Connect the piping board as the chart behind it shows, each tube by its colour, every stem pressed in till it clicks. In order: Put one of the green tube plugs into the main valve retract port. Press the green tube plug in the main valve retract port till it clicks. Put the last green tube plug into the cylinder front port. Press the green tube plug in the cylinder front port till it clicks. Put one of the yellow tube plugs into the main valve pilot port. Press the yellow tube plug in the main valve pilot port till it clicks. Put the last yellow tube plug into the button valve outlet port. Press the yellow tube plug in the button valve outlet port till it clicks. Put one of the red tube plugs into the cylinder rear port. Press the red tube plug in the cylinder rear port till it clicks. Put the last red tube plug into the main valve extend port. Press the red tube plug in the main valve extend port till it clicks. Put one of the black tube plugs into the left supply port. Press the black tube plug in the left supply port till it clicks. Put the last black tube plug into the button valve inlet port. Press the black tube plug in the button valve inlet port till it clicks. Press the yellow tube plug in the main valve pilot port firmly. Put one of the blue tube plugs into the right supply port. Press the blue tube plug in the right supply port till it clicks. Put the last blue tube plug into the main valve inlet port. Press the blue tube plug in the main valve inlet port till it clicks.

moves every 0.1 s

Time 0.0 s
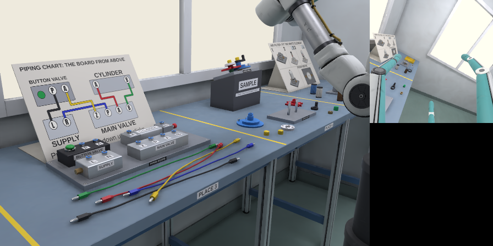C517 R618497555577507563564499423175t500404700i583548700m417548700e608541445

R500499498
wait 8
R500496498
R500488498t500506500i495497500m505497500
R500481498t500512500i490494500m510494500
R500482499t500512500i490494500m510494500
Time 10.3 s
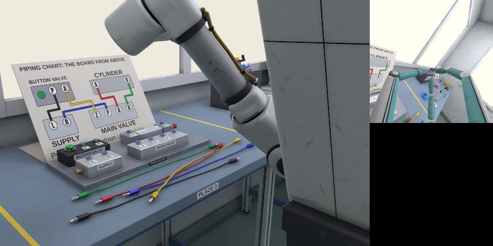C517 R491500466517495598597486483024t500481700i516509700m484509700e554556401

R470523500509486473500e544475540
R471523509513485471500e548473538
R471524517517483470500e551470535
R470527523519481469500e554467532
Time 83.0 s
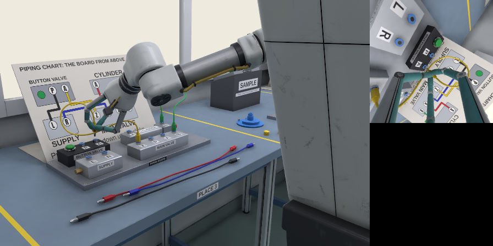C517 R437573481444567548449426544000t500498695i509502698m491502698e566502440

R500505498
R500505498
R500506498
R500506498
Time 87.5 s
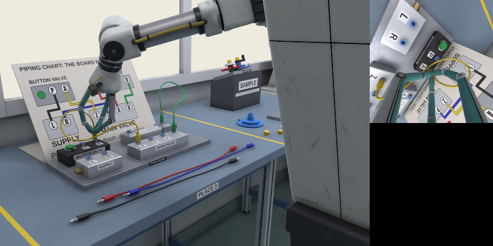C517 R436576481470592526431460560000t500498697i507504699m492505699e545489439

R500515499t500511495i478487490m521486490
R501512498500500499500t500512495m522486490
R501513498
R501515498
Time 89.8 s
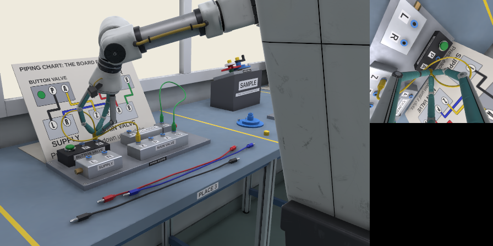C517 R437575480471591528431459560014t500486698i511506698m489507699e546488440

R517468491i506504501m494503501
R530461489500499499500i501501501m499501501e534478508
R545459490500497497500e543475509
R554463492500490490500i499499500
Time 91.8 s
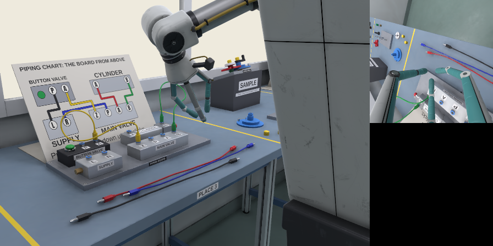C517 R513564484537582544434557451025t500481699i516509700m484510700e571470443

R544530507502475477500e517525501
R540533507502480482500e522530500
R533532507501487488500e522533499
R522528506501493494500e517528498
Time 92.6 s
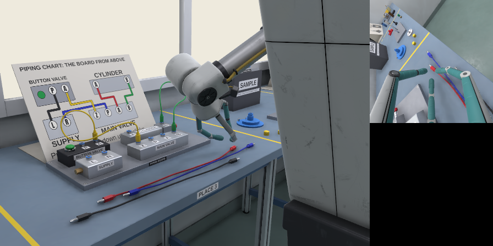C517 R531581489543571556465570438025t500481699i516509700m484510700e579483443

hold
hold
R503505503
R507511508499499500500e507509499
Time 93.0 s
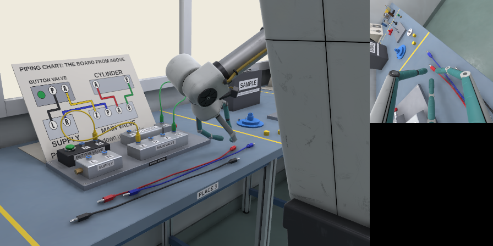C517 R531582489543571557465570438025t500481699i516509700m484510700e579484443

R510517512499498500500e513517497
R511518514499498501500
R510517513
R509514511
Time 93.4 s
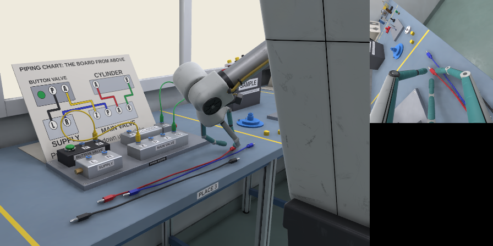C517 R535588494542572556466569437025t500481699i516509700m484510700e582488442

R506511509
R506509507t500502500i497498500m503498499
R504506503i496498499m505497499
R502504501t500508498i489493496m512493496
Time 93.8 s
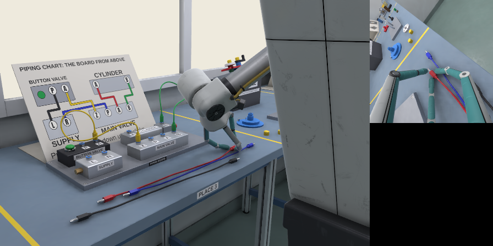C517 R537592497541572556466569436020t500483699i514508699m486508699e583490442

R500502500t500503500i497498500m502498500
R500502499t500502499i497498499m503498499
Rt500508497i487494495m512494495
Rt500517494i477489490m522488490
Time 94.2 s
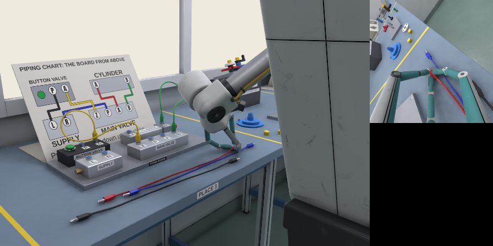C517 R537593497541572556466569437008t500489697i510503698m491503698e583491442

Rt500515494i477489490m522489490
Rt500511495i476490488m525490488
Ri476490489
hold
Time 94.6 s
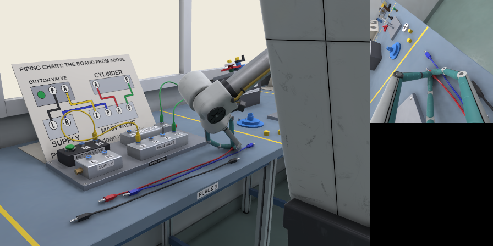C517 R537593497541572556466569437001t500496694i509501697m491501697e583491442

hold
Rm524490489
hold
hold
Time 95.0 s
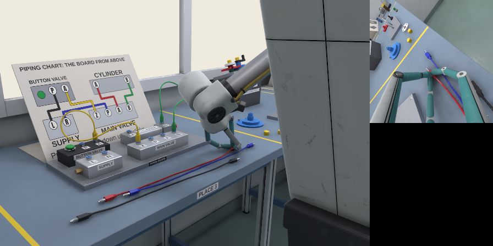C517 R537593497541572556466569437001t500496694i509501697m491501697e583491442

R497487497
R493476494500500501500
R484466489499503505500
R478463485498507510500
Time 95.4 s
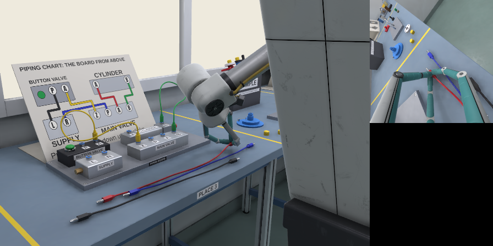C517 R534587496540573556464569437001t500497694i509501697m491501697e584488442

R476467483497511514500
R476473484497513517500e507488500
R478479486496515519500e507488500
R479481488496515520500e510491499
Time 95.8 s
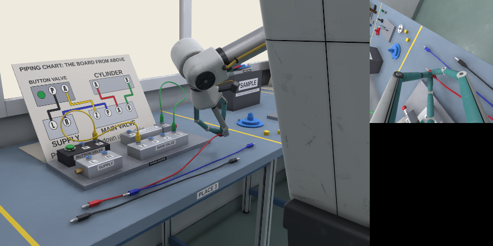C517 R526579490533581548444558441001t500497694i509501697m491501697e586484442

R479483488496515520500
R478484489496514520500
R478485490496515519500
R477486491496515520500
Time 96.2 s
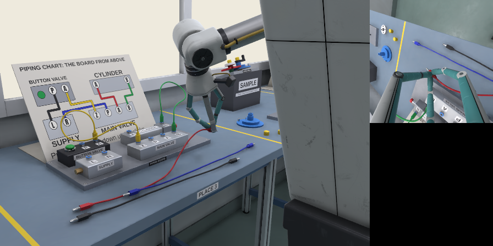C517 R518574486521589540423540450001t500497694i509501697m491501697e589482441

R477486492496514520500
R476487493496514520500
R476488494496514520500
R476489496497515520500
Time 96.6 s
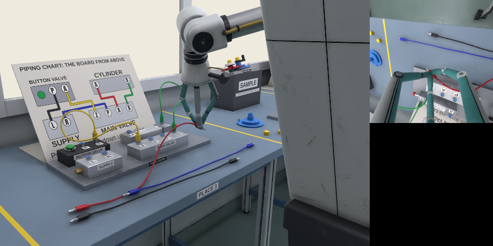C517 R509571484505594533409518463001t500497694i509501697m491501697e593482441

R475490498497515520500
R476491500496515520500
R476491501496514520500
R475491503497514520500
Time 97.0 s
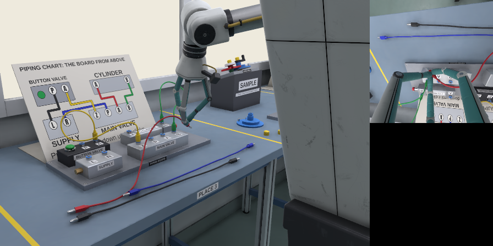C517 R501568483491595530403498477001t500497694i509501697m491501697e595483440

R475493504497514520500
R475494505497514520500e506504498
R476494506496514520500
R476495507496514520500
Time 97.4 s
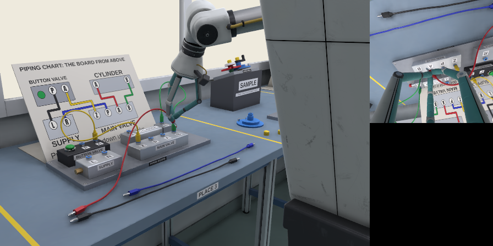C517 R490566486473592529404472496001t500497694i509501697m491501697e597485439

R476496508496514520500
R476497509497514520500
R476498509497515520500
R476499510497515520500
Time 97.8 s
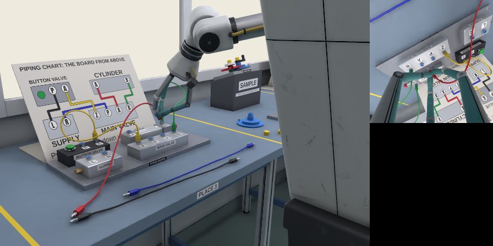C517 R481565489457585531414452514001t500497694i509501697m491501697e598488439

R476500510497514520500
R474501512497514520500
R470503514497514520500
R466505517497513519500
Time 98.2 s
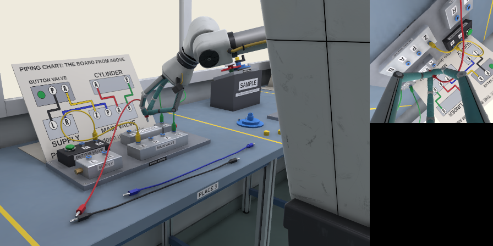C517 R471565494445575536430435530001t500497694i509501697m491501697e596494438

R465509517498510515500e477523501
R468512516499507510500e474519502
R476514512
R485515507
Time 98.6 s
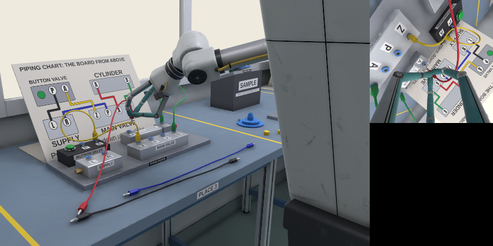C517 R461568500439569540442427537001t500497694i509501697m491501697e588501439

R492510503
hold
R499500499
hold
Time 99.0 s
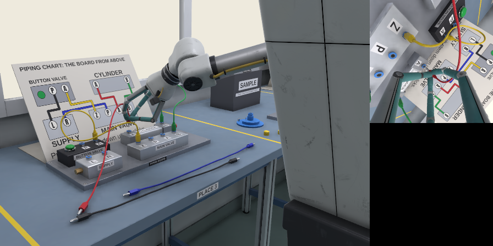C517 R458571501439568541444426537001t500497694i509501697m491501697e586503439

hold
hold
hold
hold
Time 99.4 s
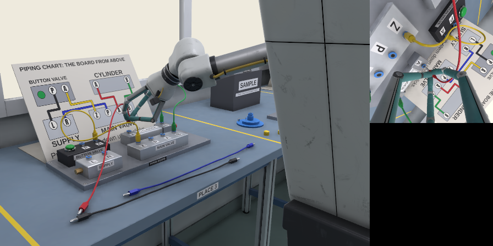C517 R458571502439568541444426537001t500497694i509501697m491501697e586503439

R500500498
R500502498
R500504499
R500505499
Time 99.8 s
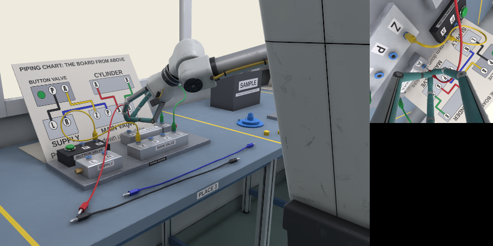C517 R458572502439568541444426537001t500497694i509501697m491501697e586503439

R500505499
R500506498
R500506498
R500506498
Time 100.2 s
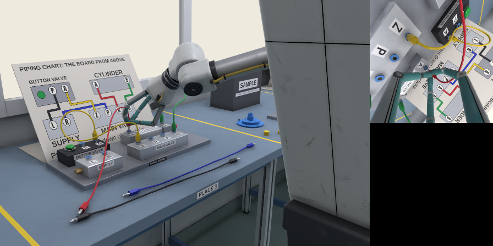C517 R458575502439568541444426537001t500497694i509501697m491501697e585505438

R501505498
R501505498
R501506498
R501506498
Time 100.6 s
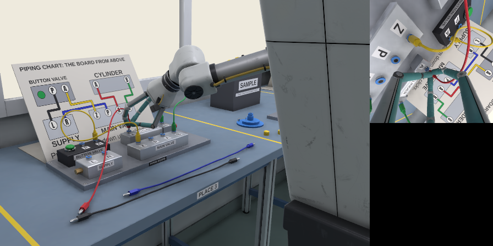C517 R458576501438567541444426537001t500497694i509501697m492502697e585506438

R501506498
hold
hold
hold
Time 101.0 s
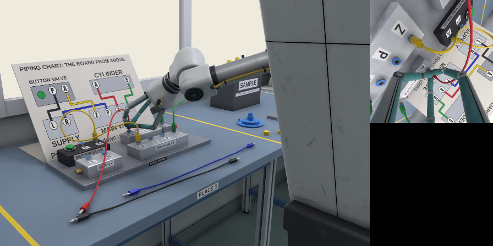C517 R458577501438567541444426537001t500498694i509502697m492502697e585506438

hold
hold
hold
hold
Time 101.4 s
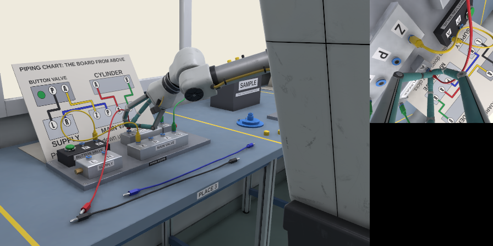C517 R458577501438567541444426537001t500498694i509502697m492502697e585506438

hold
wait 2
R501501498t500507497
R500499499t500502500i484494493m516493493
R498496500496500493500t500493504i496501499m504501499
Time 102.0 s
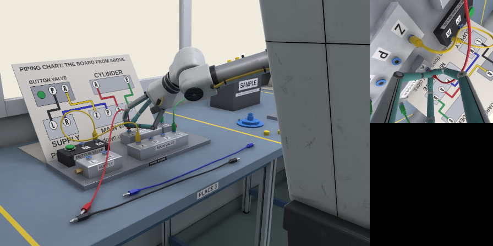C517 R458577501438567541444426537001t500497694i509501697m491502697e585506438

R496492502492500487500t500487505i504506502m495506502
R494489502488500482500t500488504i505507502m494506502
R493487502487500479500i505507502m494506502
R493487501486500478500
